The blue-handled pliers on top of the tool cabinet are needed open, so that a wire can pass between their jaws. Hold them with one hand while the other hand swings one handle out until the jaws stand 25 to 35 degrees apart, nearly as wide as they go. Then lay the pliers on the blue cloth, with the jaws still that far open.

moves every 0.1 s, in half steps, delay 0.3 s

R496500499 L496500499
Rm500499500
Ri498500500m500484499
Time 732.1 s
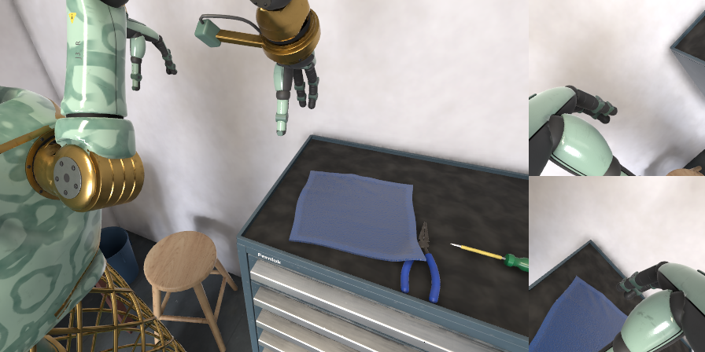C536 R508545350500600500544500590081t513490603i518589604m503590605e452500350 L444543394500600500456500410080t513510603i518411604m503411605e380502390

Ri496500500m500463488 L497500498
Ri496500500m501453468
Ri497500500m502464463
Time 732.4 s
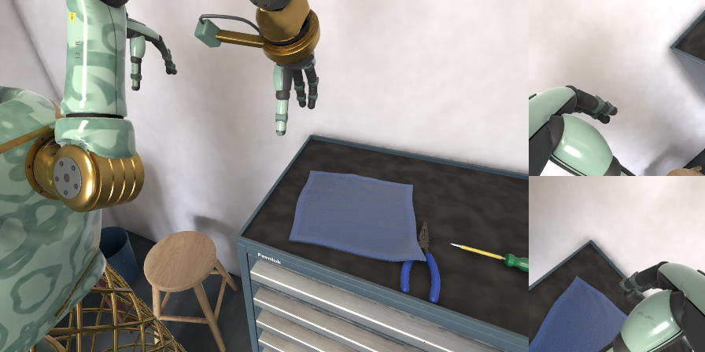C536 R508545350500600500544500590081t513490603i518589604m503589605e452500350 L444543394499600500456500410080t513510603i518411604m503411605e380502390

Rm501483473
Rm501496488
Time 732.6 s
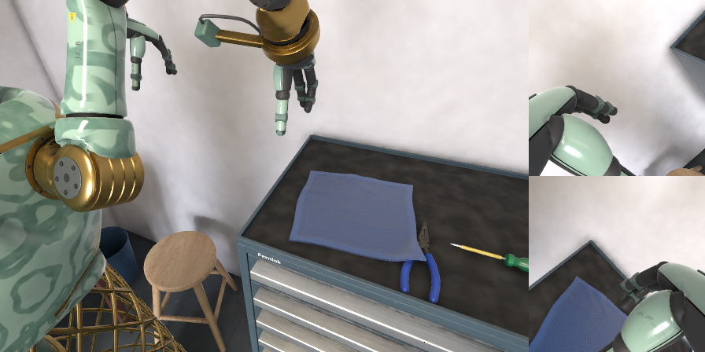C536 R508545350500600500544500590074t513490603i515589604m503563600e452500350 L444543394499600500456500410080t513510603i518411604m503411605e380502390

Rm500498494
Rm500500495
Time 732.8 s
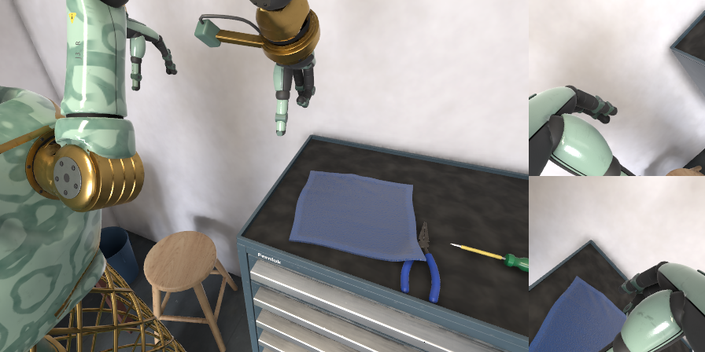C536 R508545350500600500544500590062t513490603i513589604m505539573e452500350 L444543394500600500456500410080t513510603i518411604m503411605e380502390

Rm500500497 Lm500501500
Li498500500m500516499
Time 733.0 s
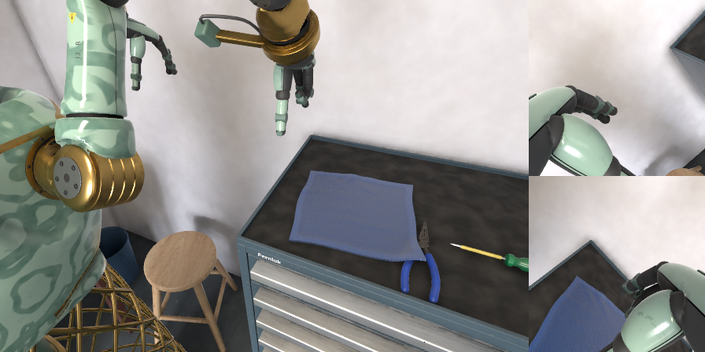C536 R508545350500600500544500590061t513490603i513589604m505537566e452500350 L444543394499600500456500410080t513510603i518411604m503411605e380502390

Li496500500m500537488
Li496500500m501547468
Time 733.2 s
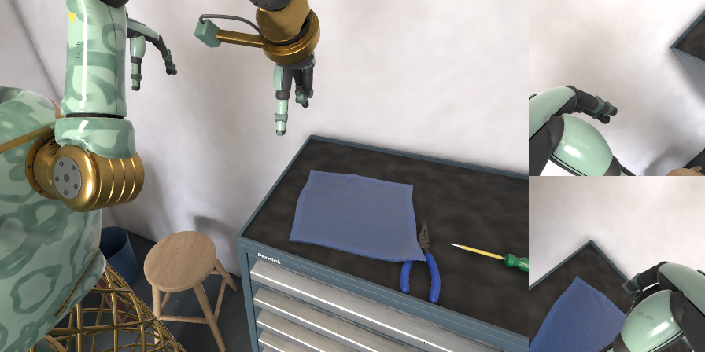C536 R508545350500600500544500590061t513489603i513589604m505536564e452500350 L444543394499600500456500410080t513510603i518411604m503411605e380502390

Li497500500m502536463
Lm501516473
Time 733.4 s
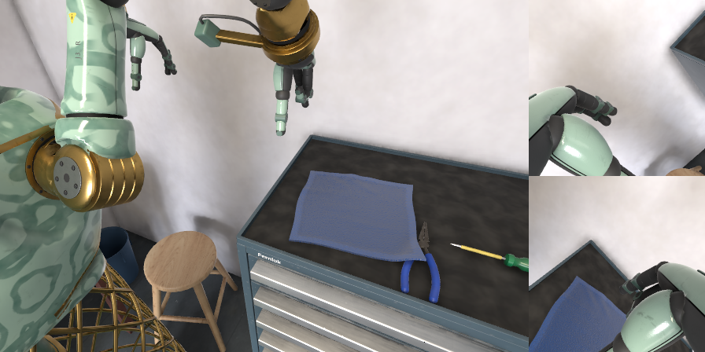C536 R508545350500600500544500590061t513489603i513589604m505537563e452500350 L444543394500600500456500410080t513510603i517411604m503420605e380502390

hold
Lm500502494
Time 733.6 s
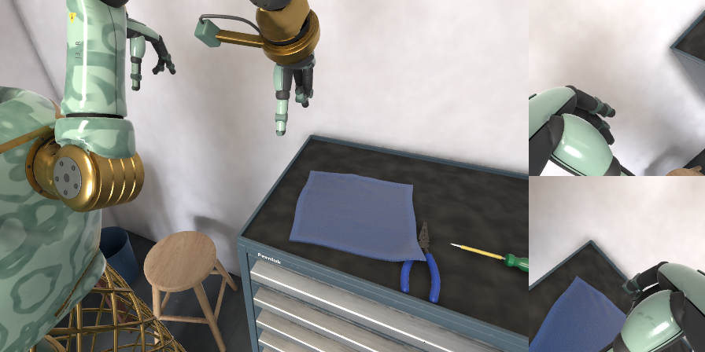C536 R508545350500600500544500590061t513489603i513589604m505537563e452500350 L444543394500600500456500410068t513510603i515411604m504447593e380502390

Lm500501495
R501502498500502500500
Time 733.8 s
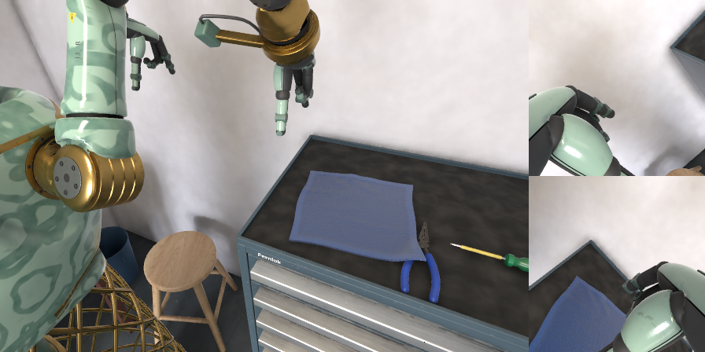C536 R508545350500600500544500590061t513489603i513589604m505537563e452500350 L444543394500600500456500410061t513510603i513411604m505463568e380502390

R520512499502510501500
R550532501503524502500
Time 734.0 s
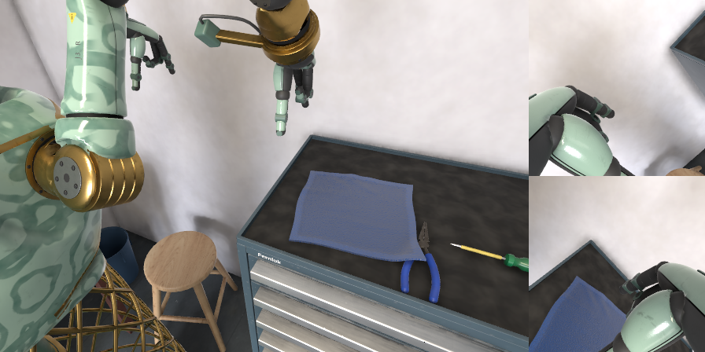C536 R508545350500600500544500590061t513489603i513589604m505537563e452500350 L444543394500600500456500410060t513511603i513411604m505464565e380502390

R583558499505542503500
R608582492505558506500e583530504
